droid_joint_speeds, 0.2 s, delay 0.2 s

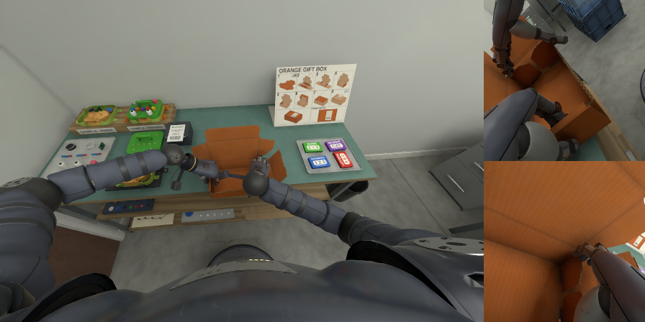R joints 19 22 -57 117 -11 -98 75, 434 -90 63, 7 -2 -100, 94 -33 7, 96, tips 15 -34 108, 21 128 109, 4 129 110, -12 128 106, -30 122 87. L joints 59 42 -90 96 90 -44 -49, 446 89 40, 5 2 -100, 5 100 2, 5, tips 17 -35 125, 23 -56 124, 6 -55 124, -10 -43 53, -22 -42 51. Torso joints 770. Base. Head -6 56. Camera 114 -8 669, 56 -6 -83, -10 -99 0

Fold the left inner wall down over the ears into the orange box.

[0.00, 0.00, 0.00, 0.00, 0.00, 0.01, 0.00, 0.00, 0.000, 0.000, 0.000, 0.000, 0.000, 0.000, -0.005, 0.004, 0.000, 0.000, 0.000, 0.000, 0.000, 0.000, 0.000, 0.12, -0.02, -0.05, 0.11, -0.20, -0.09, 0.29, 1.00, -0.004, 0.011, -0.001, 0.001, -0.006, 0.004, 0.000, 0.000, 0.000, 0.000, 0.000, 0.000, 0.000, 0.000, 0.000, 0.003, 0.000, 0.000, 0.00, 0.00, 0.00]
